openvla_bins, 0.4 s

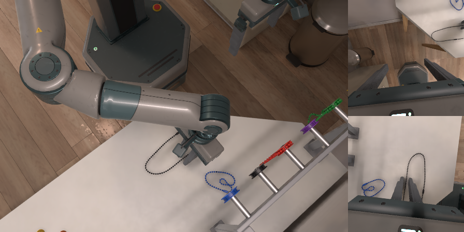R 30 114 880, -20 46 87, -61 -75 26, 17. L 208 -212 828, 1 31 95, -78 60 -19, 128. Camera 889, -1 -32 -95

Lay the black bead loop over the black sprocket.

128 130 133 128 128 128 35 128 128 128 128 128 128 255
